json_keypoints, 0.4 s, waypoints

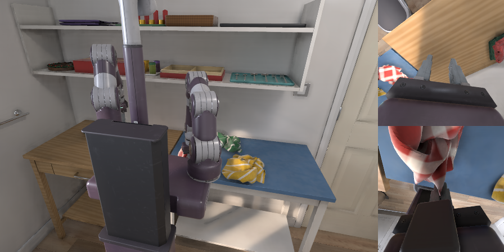R 355 -75 862, 0 0 -100, 42 -91 0, 7. L 381 343 1062, 15 8 -99, 63 76 16, 42. Base. Camera -596 -276 1537, 88 20 -42, 23 -97 1
{"right": {"points": [354.5, -74.9, 982.3, 349.2, -62.6, 862.3, 360.6, -87.0, 862.3]}, "left": {"points": [362.9, 333.5, 1180.0, 400.3, 367.1, 1066.7, 361.1, 319.8, 1056.8]}, "base": [0.0, 0.0, 0.000]}

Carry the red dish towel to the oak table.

{"right": {"points": [350.9, -59.1, 1123.8, 372.7, -36.4, 1007.4, 383.5, -56.8, 1007.8]}, "left": {"points": [363.0, 333.3, 1179.9, 400.4, 367.1, 1066.6, 361.2, 319.7, 1056.7]}, "base": [0.0, -0.2, 0.000]}
